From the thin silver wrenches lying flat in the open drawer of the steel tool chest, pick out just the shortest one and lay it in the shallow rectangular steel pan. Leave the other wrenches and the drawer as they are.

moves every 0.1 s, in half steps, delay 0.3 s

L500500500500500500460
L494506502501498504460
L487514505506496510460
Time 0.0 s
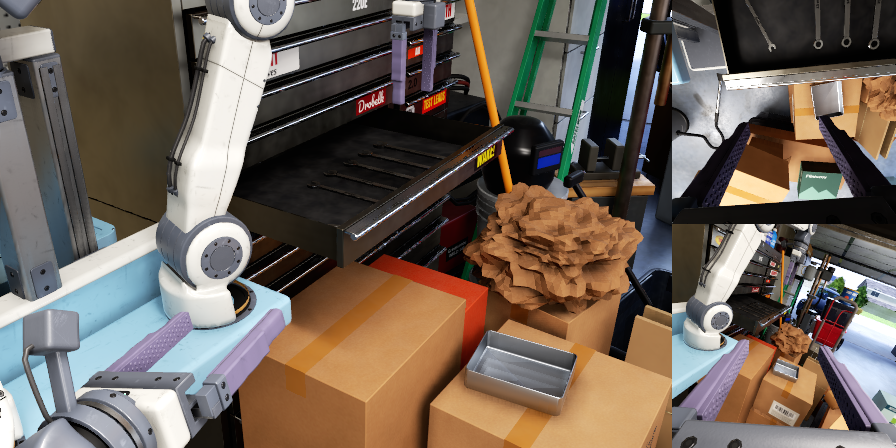C526 R477577365536507593591475467080e418529353 L530571509500600500558500581080e473527467

L472528511512494519486
L460542518518492529500
L451554522522490534500
L445560524524488538500
L437568525524486538500
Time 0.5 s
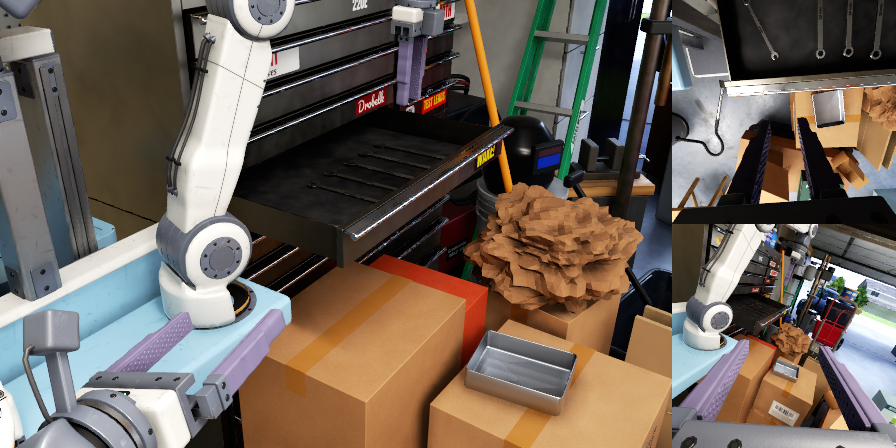C526 R477577365536507593591475467080e418530353 L527574510493600504556501583030e473527467

L429576528522484539500
L424586530521482537500
L417594531517480532500
L415602529512478525500
L415606529509476518500
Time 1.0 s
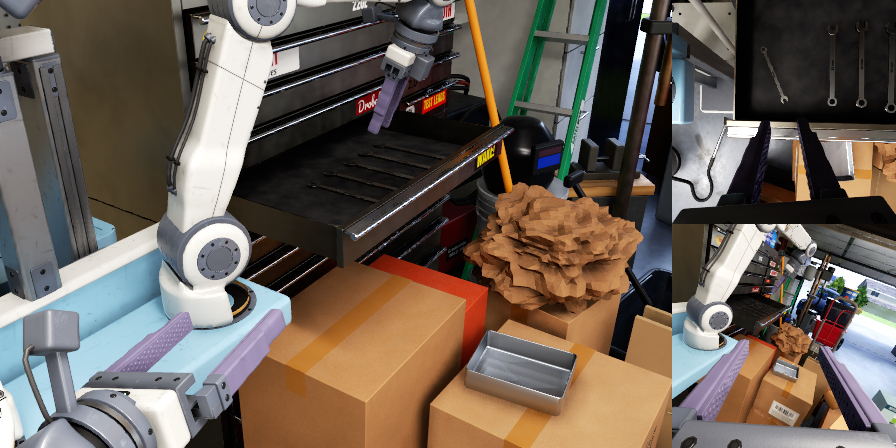C526 R477577365536507593591475467080e418530353 L515588515466593517548501588030e474527466

L417608529507476512500
L418608526504478511500
L427602522504478509500
L440594517504480509500
L456578513503484507500
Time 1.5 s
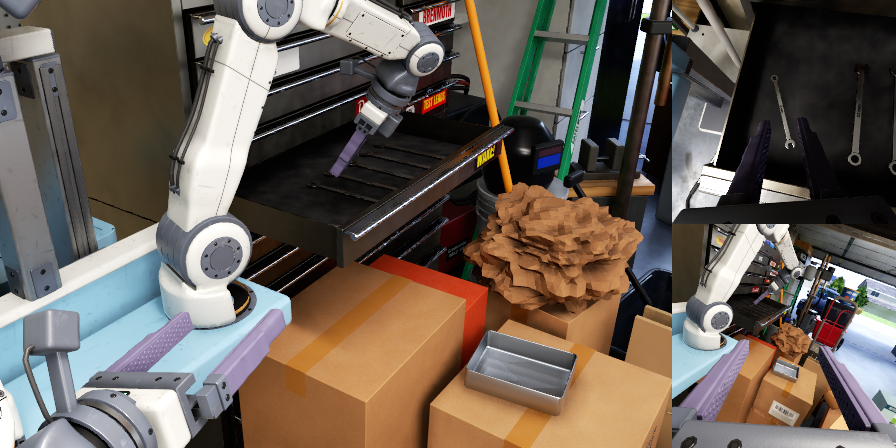C526 R477577365536507593591475467080e418530353 L498609521450585517533500594030e475528469

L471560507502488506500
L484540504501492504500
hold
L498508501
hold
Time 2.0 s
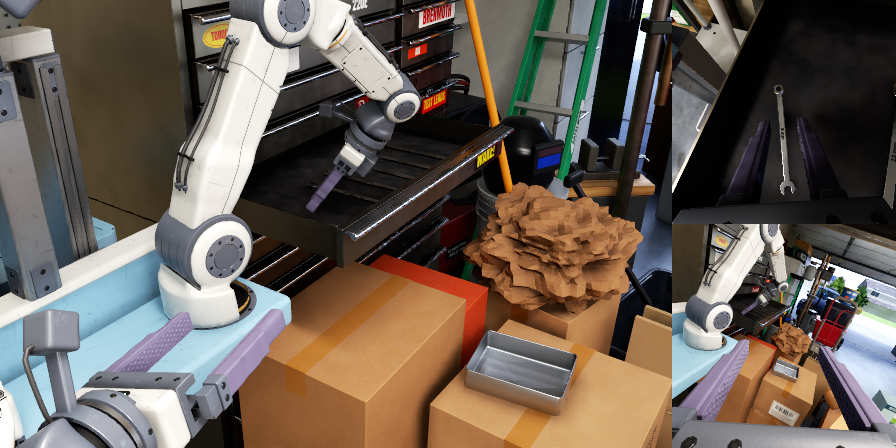C526 R477577365536507593591475467080e418530353 L487626525443581512521500598030e479531476

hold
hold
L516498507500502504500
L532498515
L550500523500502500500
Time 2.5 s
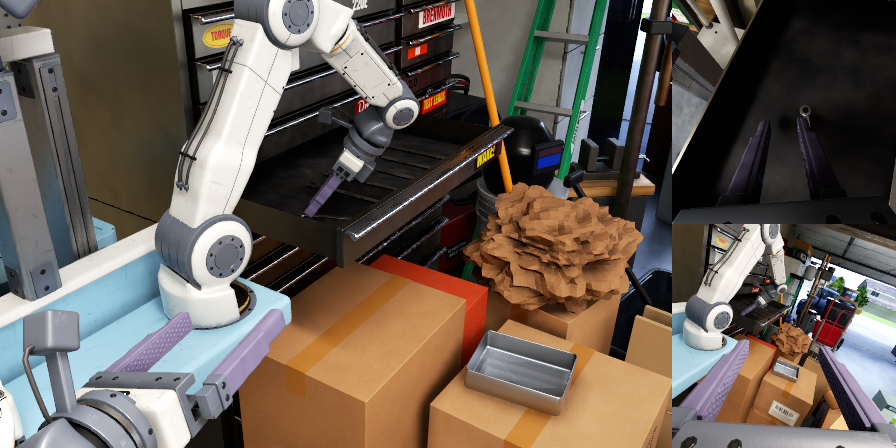C526 R477577365536507593591475467080e418530353 L487628525442581512520500598030e480532478

L558500527500500494500
L549500521498500490500
L537500518497500488500
L521502509
hold
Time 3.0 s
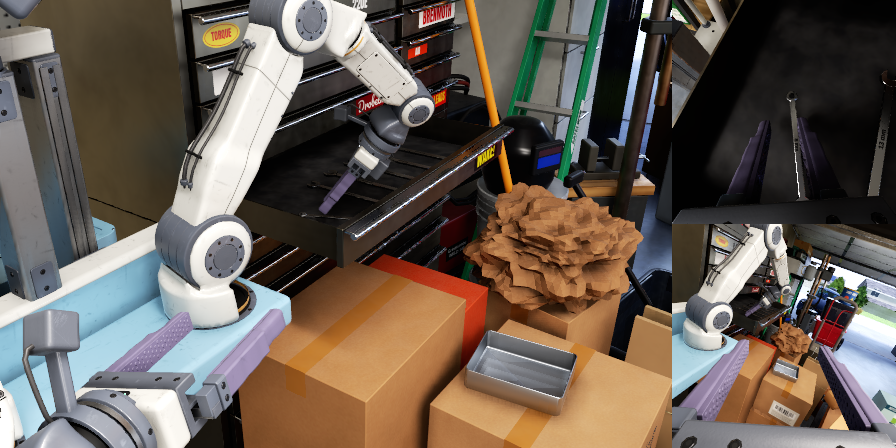C526 R477577365536507593591475467080e418530353 L494627528442581512521500598030e485535480

hold
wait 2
L500502500
L500506500
L498510501
L498514501
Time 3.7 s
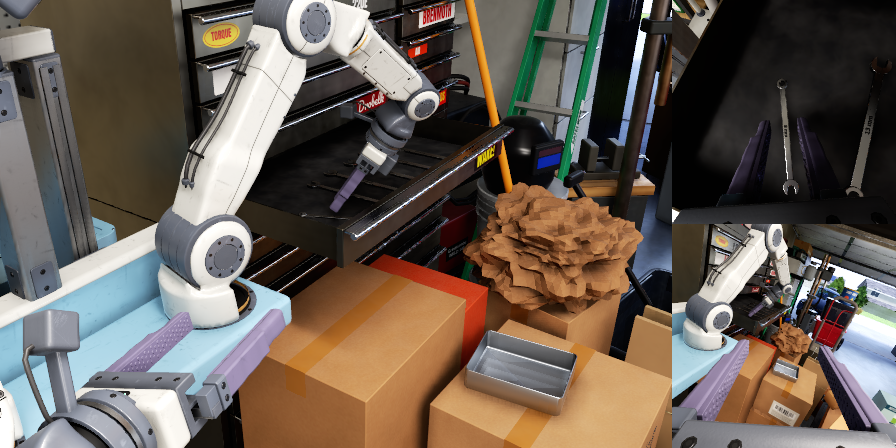C526 R477577365536507593591475467080e418530353 L498628530446583511521500598030e486536482

L498516501
L498516501
L500516500
L500514500501500497500
L500514500
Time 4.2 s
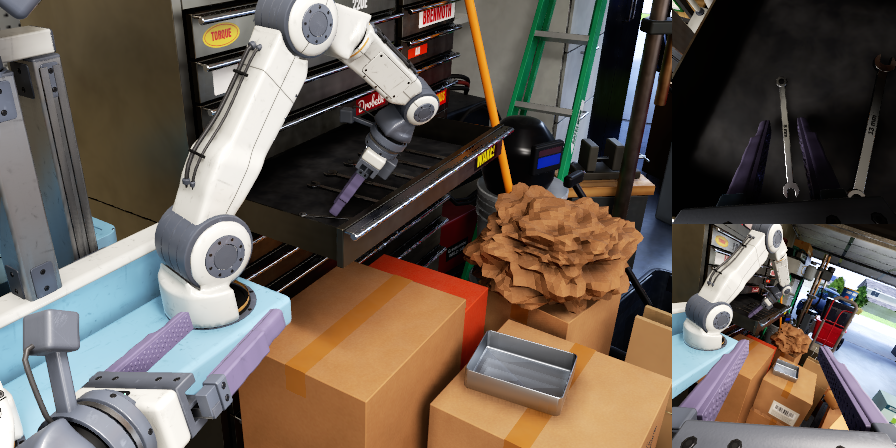C526 R477577365536507593591475467080e418530353 L498630530446583511521500598030e486536482

L498512501
L498512501
L501510502
L500510500
L500508500
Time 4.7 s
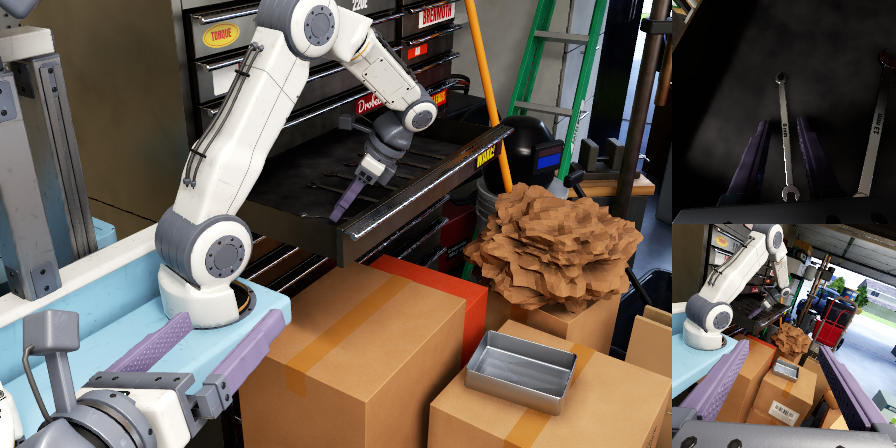C526 R477577365536507593591475467080e418530353 L498633530447584512521500598030e487537483

L500500500
hold
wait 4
L500500500500500500470
hold
hold
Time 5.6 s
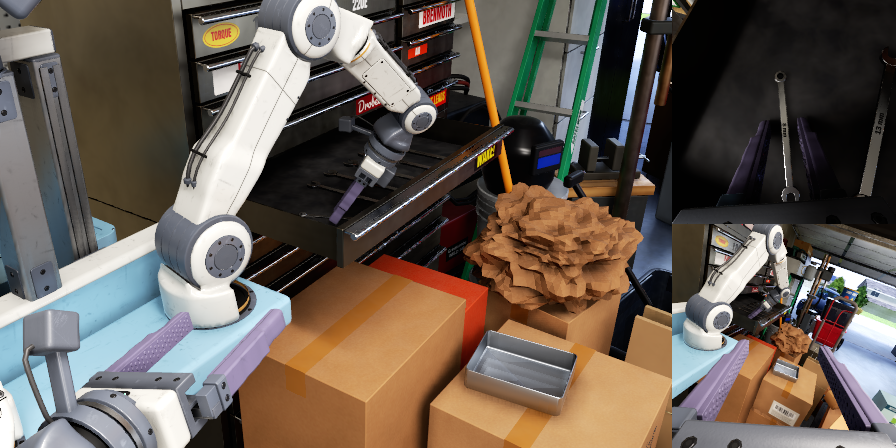C526 R477577365536507593591476467080e418530353 L498634530447584512521500598030e487537483

hold
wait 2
L501480502
L501458504
L503422507
L504398511
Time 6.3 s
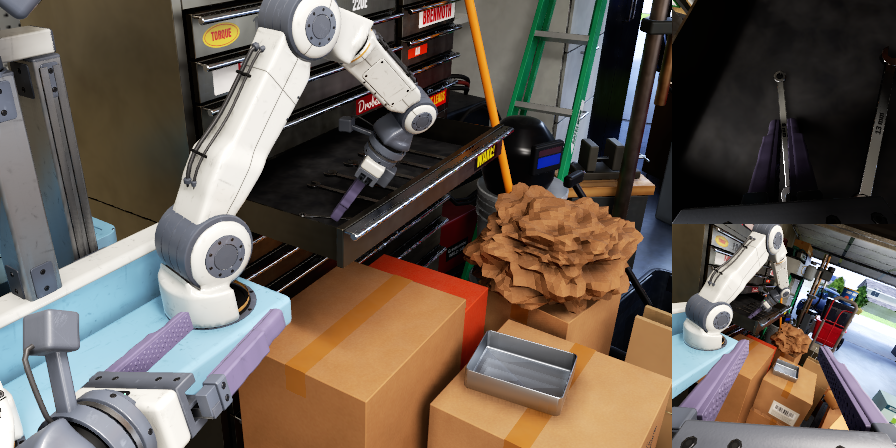C526 R477577365536507593591475467080e418530353 L498634530447584512521500598007e487537483

L508398514
L508414516
L506446510
hold
L501492502
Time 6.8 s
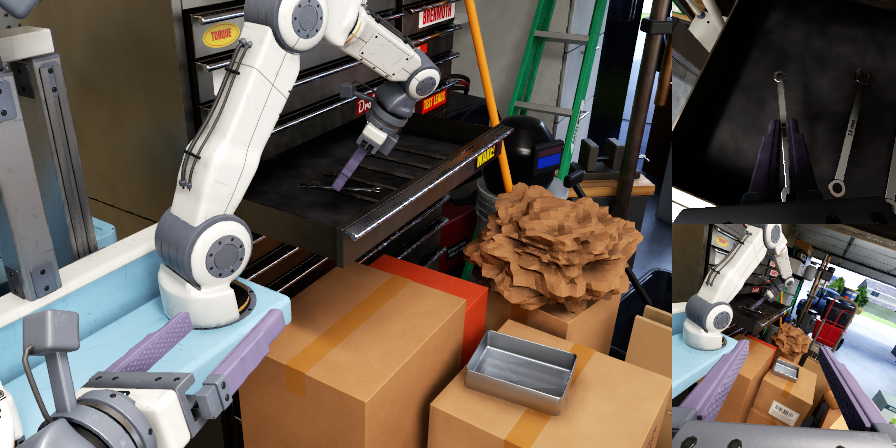C526 R477577365536507593591475467080e418529353 L499617532447584512521500598007e483534480

hold
hold
hold
L507486502500506500500
L517472504501514502500
L540460503503526503500
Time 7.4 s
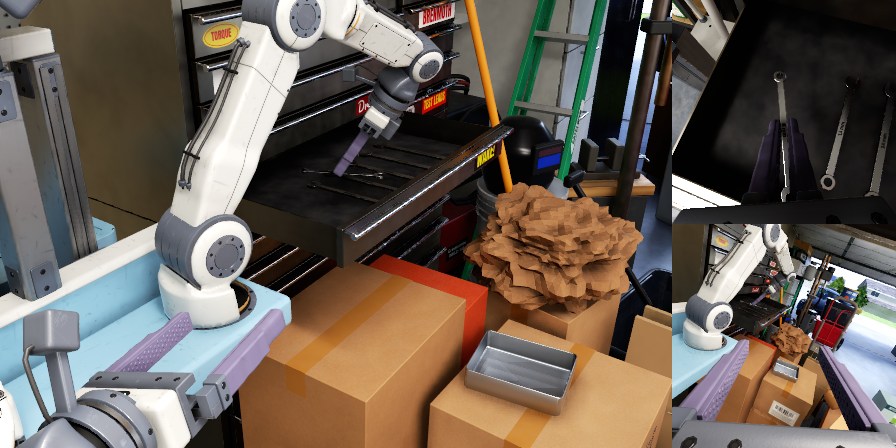C526 R477577365536507593591475467080e418530353 L500613533447584512521500598007e482533480

L564462498504536505500
L592474494505542507500
L609486487504544509500
L621496484504544509500
L628498482505544507500
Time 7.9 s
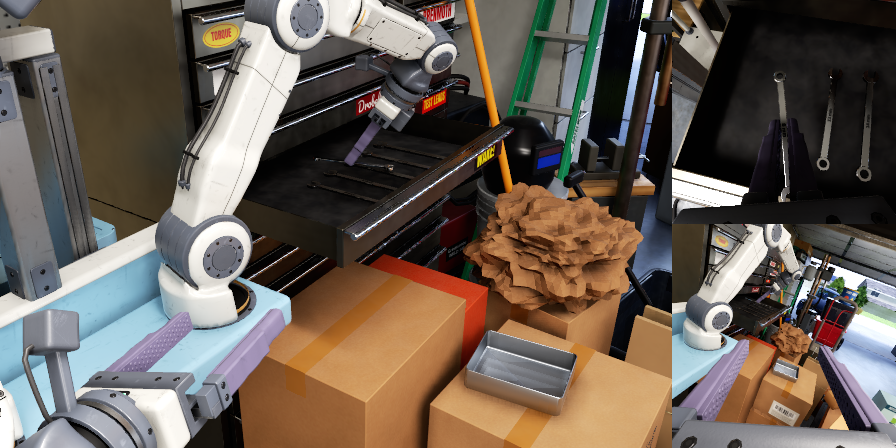C526 R477577365536507593591475467080e418529353 L507607533448583521535499594007e484533478

L630500481505544507500
L632504480505544507500
L633510482505542507500
L633514484504542505500
L632524486504540505500
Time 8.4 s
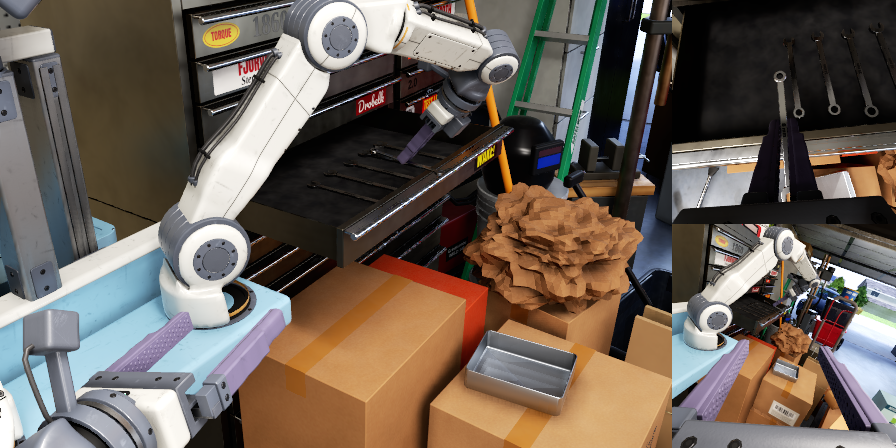C526 R477577365536507593591475467080e418529353 L532606530452579539562499578007e496539475

L630532487504540505500
L627544489503540503500
L623556490501540504500
L617566492501540502500
L614578494501540502500
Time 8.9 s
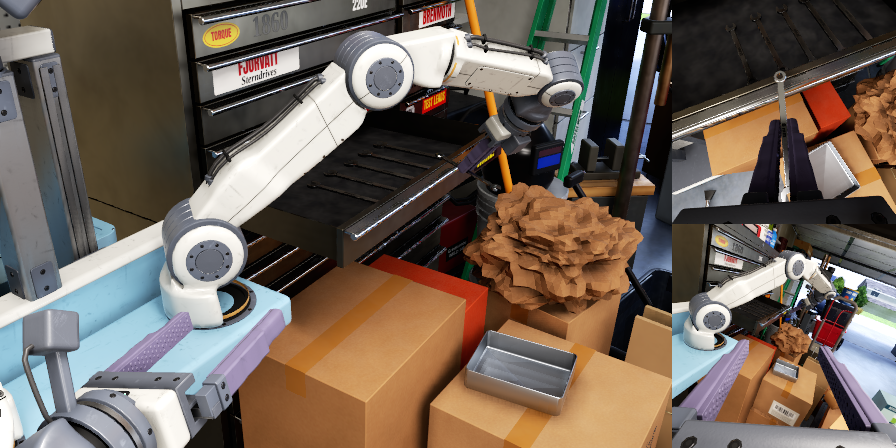C526 R477577365536507593591475467080e418529353 L559610527462576553582501557007e512551472

L608584496500540500500
L604586496500540500500
L591580496500536500500
L578570495500532500500
L559554498500524500500
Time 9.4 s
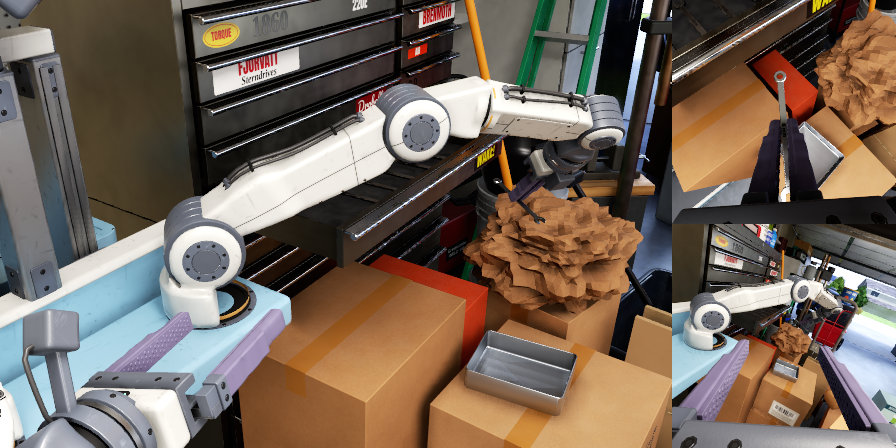C526 R477577365536507593591475467080e418529353 L583625525477575562595502532007e525569470

L544540498500518500500
hold
L513510499
hold
hold
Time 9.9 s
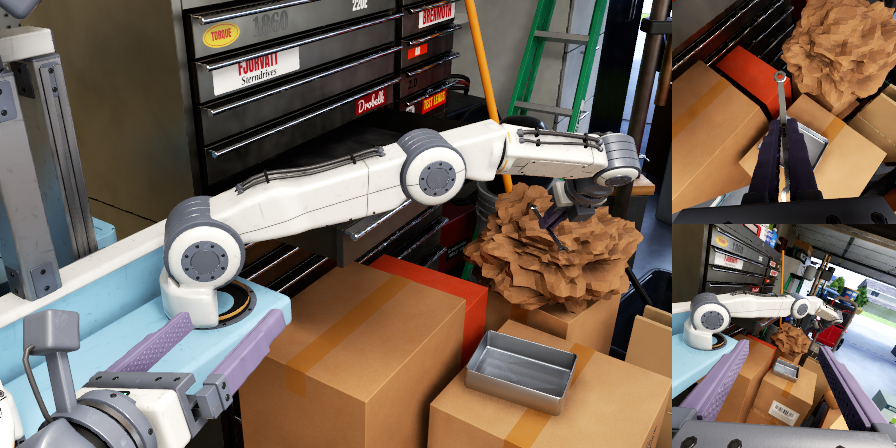C526 R477577365536507593591475467080e418529353 L597637525489575565599503513007e531585469

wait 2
R500502500 L500502500
R500508500e500508500 L500508500e500504500
R500518500e500518500 L500518500e500512500
R500528500e500530500 L500528500e498524501
R500540500e500540500 L500538500e500536500
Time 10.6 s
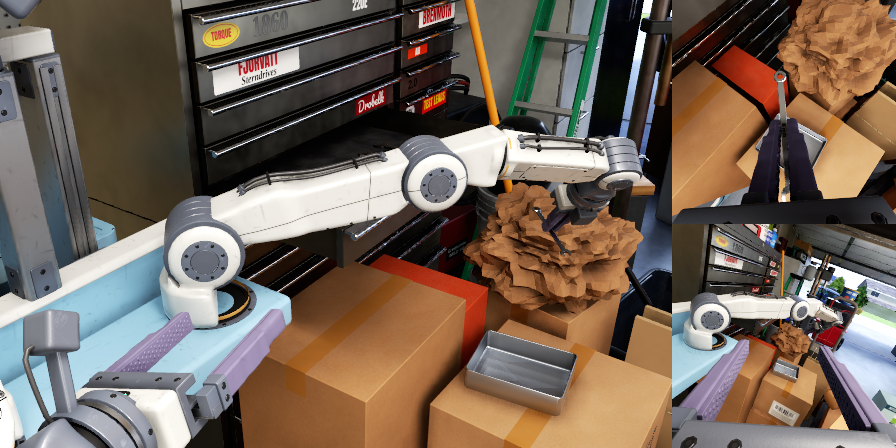C526 R477578365536507593591475467080e418530353 L597638525490575566599503512007e532587468

R500550500e502548499 L498548501e500544500
R500560500e503554497 L498560501e500552500
R500564500e503556497 L500564500e500554500
R500560500e501556497 L500560500e500554500
R500556500e500554500 L500554500e500554500
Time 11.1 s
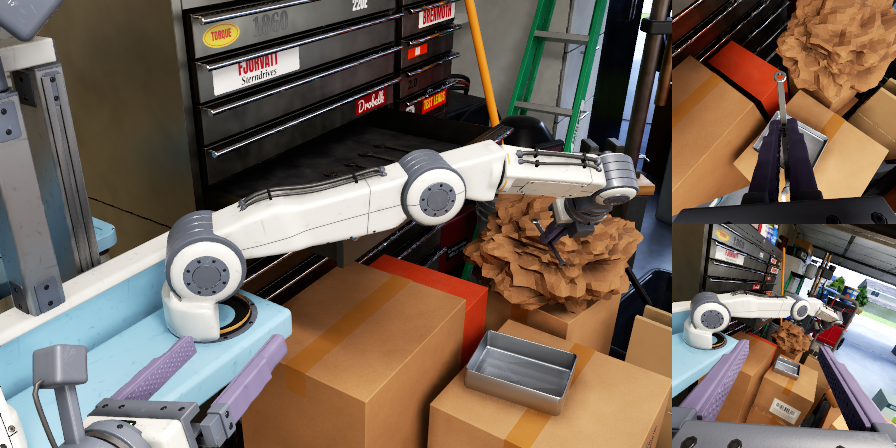C526 R477585365536507593591475467080e419535353 L597646525490575566599502512007e532593468

R500552500e498554501 L500552500e500552500
R500554500e500554500 L500552500e500552500
R500552500e498554501 L500552500e500552500
R498554501e500554500 L500554500e500554500
R498552501e498554501 L500552500e500552500
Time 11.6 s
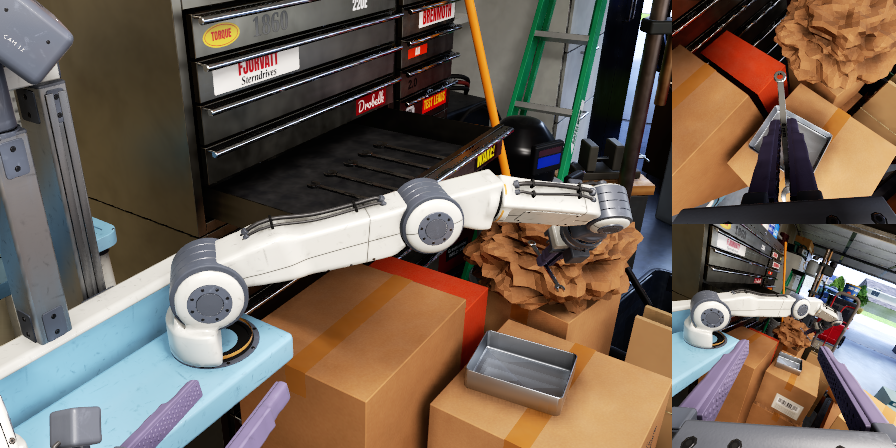C526 R477597365536507593591476467080e419547352 L597658525490575566599503512007e532604469

R500550500e498554501 L500550500e500552500
R500552500e500554500 L500552500e500554500
R500552500e500554500 L500552500e500554500
R500552500e500554500 L500552500e500554500
R500554500e500554500 L500554500e500552500
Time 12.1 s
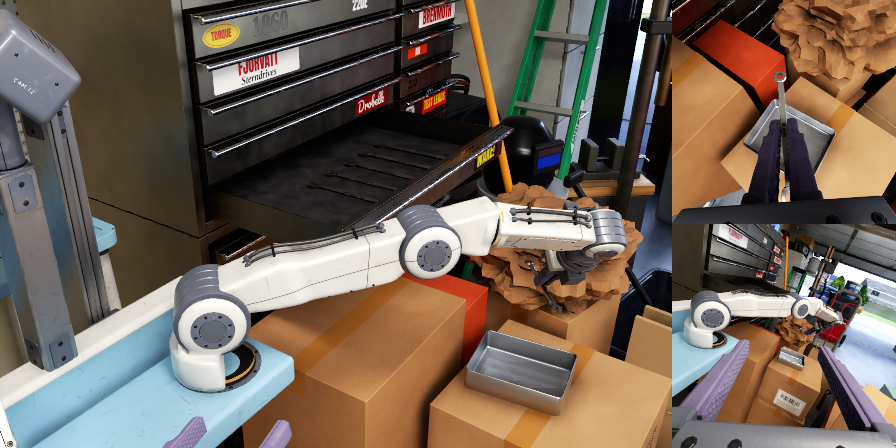C526 R477608366536507593591475467080e419558352 L597669525490575566599502512007e532615469

R500554500e500554500 L500554500e500552500
R500552500e500554500 L500552500e500552500
R500552500e500554500 L500552500e500552500
R500554500e500554500 L500552500e500552500
R500554500e500554500 L500554500e500552500
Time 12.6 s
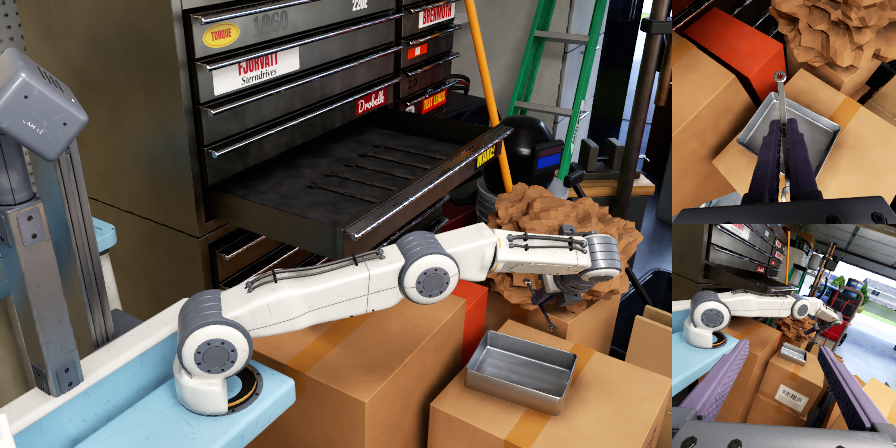C526 R477619366536507593591475467080e419569352 L597680525490575566599502512007e532626469

R500554500e500554500 L500552500e500552500
R500552500e498554501 L500550500e500552500
R500554500e500554500 L500552500e500554500
R499552498e498554501 L500552500e500554500
R498552501e498554501 L500554500e500554500
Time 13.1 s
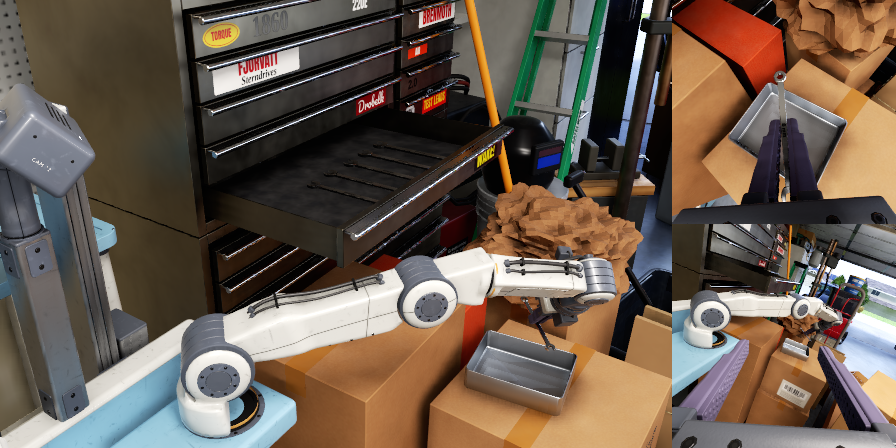C526 R477630366536507593591475467080e419580352 L597691525490575566599502512007e532637469

R498552501e498554501 L500554500e500554500
R498548501e499552503 L500550500e500552500
R500542500e497550503 L500542500e500550500
R500532500e496542506 L500530500e500540500
R500520500e497528503 L500518500e500526500
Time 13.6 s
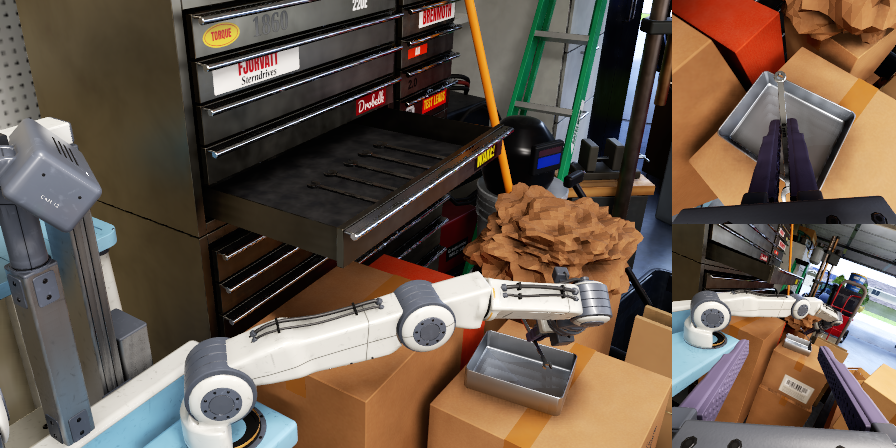C526 R477641366536507593591475467080e419591352 L597702525490575566599502512007e532648469

hold
hold
hold
L495518515499494498500
L490538530495486493500
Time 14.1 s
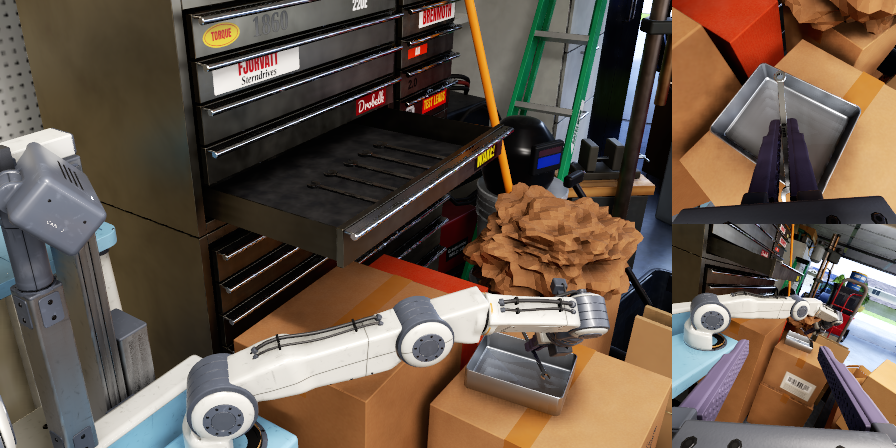C526 R477646366536507593591476467080e418598353 L597707525490575566599502512007e532655468

R500500500 L483568545491476488500
L481586549487470484500
L487592537486480486500
L495584521483496490500
L505564507486514497500
L505544502491524504500
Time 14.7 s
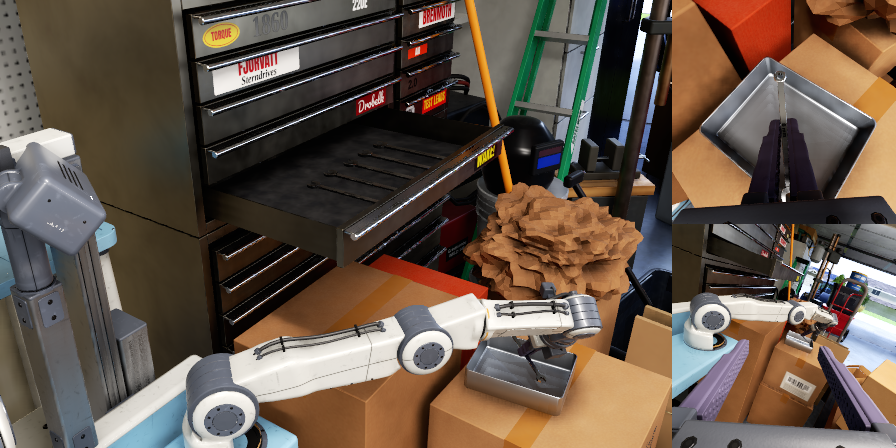C526 R477646365536507593591476467080e418598353 L595715530487578561597498523007e532664473

L506528498494526507500
L504518499496522506500
L504514499497514503500
L502514499
L502512499
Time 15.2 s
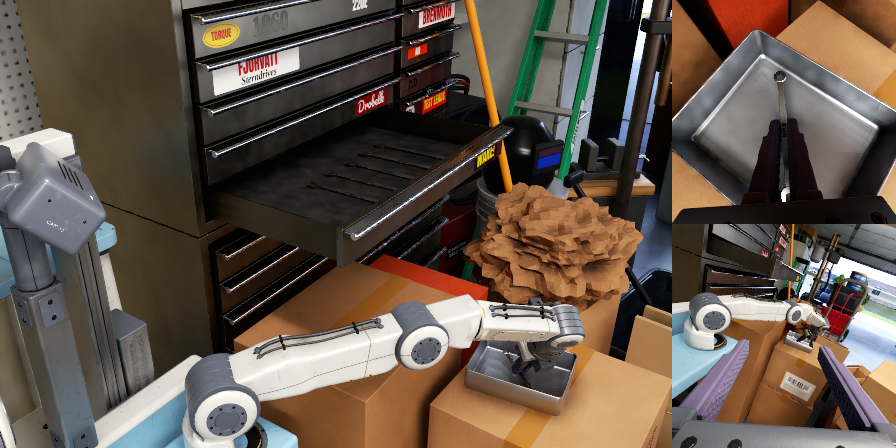C526 R477646365536507593591475467080e418598353 L595728533492583555598498517007e531663477

L500510500
hold
hold
hold
L500500500500500500519
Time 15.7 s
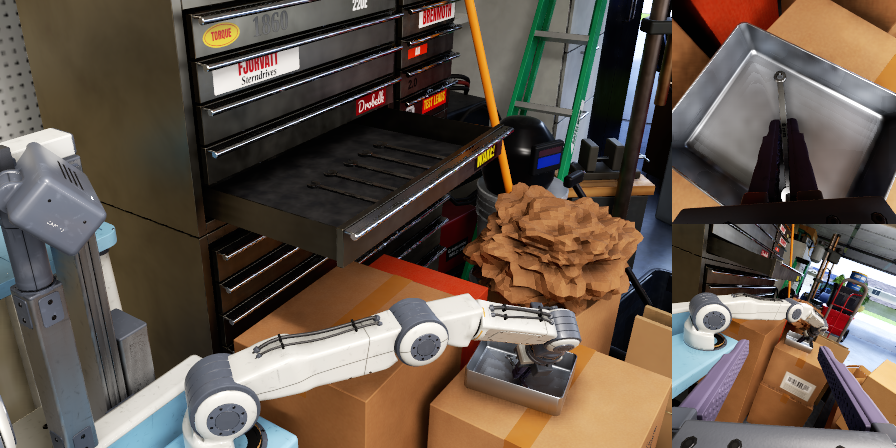C526 R477646365536507593591475467080e418598353 L596731533494584554599500511007e531662477

hold
hold
hold
L500498500
L499482498
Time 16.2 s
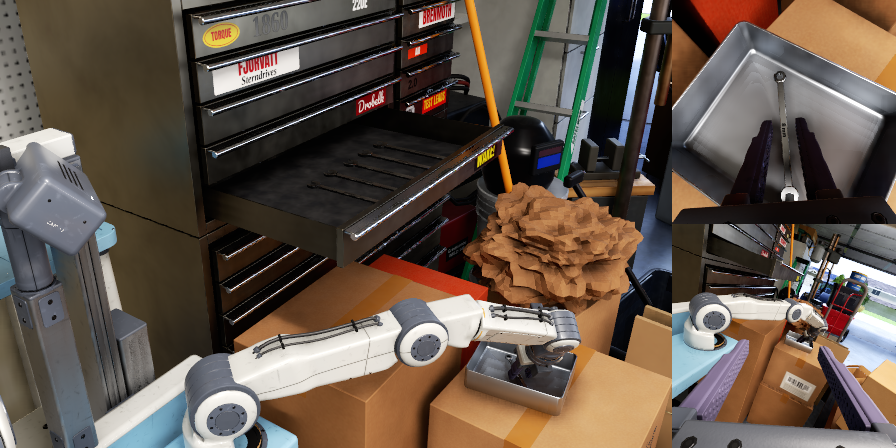C526 R477646365536507593591475467080e418598353 L596731533494584554599500511026e531662477

L499458498500500500524
L500422489
L503394480500500500540
L505376464500500500530
L505376453
L504394451
L502418456
